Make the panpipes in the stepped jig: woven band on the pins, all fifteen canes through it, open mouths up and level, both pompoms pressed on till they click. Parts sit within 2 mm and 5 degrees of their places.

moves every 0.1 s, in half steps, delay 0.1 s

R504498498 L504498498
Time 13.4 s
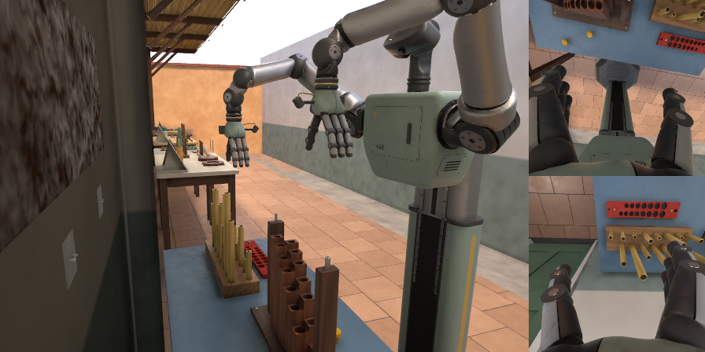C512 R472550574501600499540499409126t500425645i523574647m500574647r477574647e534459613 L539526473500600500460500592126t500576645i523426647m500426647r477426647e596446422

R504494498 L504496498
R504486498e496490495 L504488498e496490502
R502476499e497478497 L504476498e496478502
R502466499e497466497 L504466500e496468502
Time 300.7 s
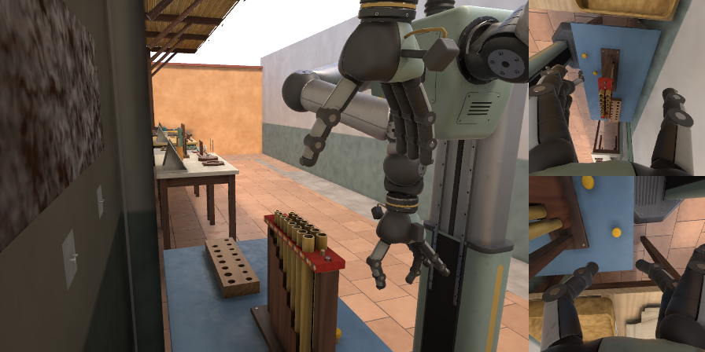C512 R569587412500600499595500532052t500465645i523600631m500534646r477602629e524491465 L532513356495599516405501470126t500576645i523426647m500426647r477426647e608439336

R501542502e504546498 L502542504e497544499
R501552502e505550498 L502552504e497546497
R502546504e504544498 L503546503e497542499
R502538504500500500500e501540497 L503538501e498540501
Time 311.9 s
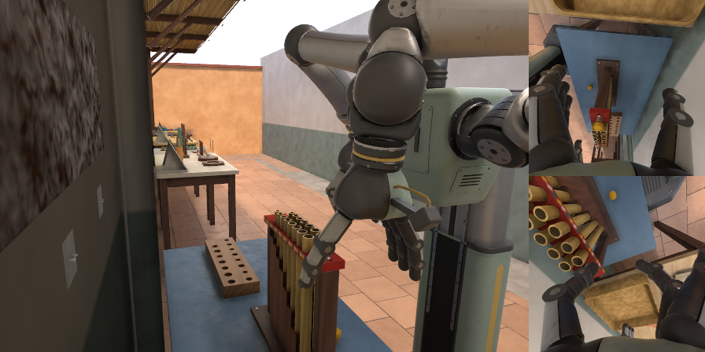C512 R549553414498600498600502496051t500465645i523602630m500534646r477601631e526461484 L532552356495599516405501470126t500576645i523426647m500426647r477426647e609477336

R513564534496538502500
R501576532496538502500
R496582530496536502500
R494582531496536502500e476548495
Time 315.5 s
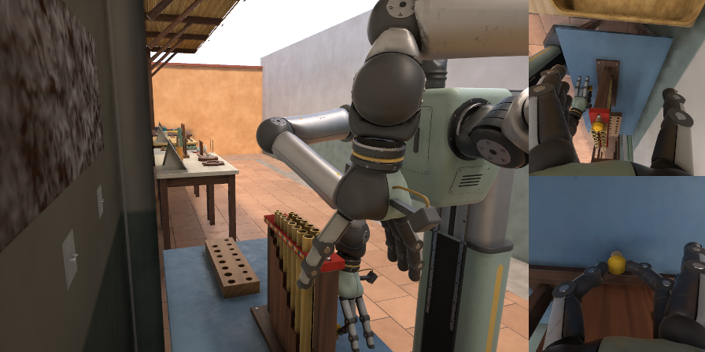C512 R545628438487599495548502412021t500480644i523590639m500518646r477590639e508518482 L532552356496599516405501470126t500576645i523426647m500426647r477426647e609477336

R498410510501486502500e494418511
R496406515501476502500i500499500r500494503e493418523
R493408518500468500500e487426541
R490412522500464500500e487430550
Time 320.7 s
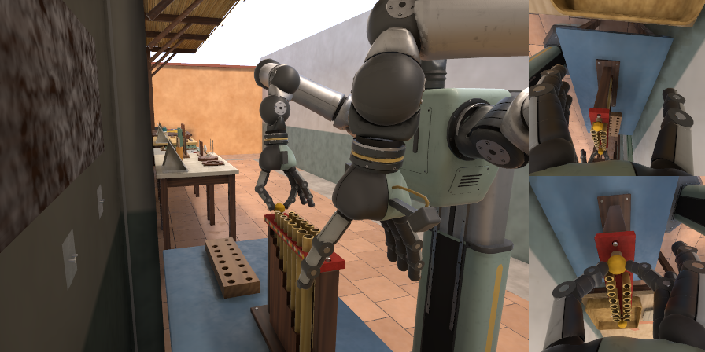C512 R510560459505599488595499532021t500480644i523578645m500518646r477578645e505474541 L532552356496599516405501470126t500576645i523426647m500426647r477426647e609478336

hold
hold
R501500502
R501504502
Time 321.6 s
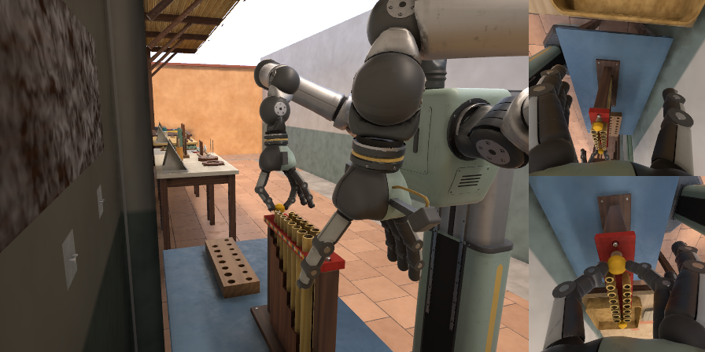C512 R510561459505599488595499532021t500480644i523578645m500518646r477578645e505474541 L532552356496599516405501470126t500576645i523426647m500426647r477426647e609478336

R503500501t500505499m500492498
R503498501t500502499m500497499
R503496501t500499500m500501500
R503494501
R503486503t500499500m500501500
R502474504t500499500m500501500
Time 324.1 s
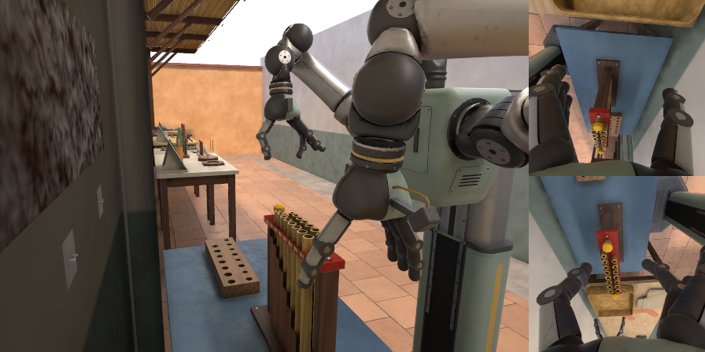C512 R513530470505599488595499532069t500456645i523602629m500543646r477599633e522454555 L532552356496599516405501470126t500576645i523426647m500426647r477426647e609478336

done
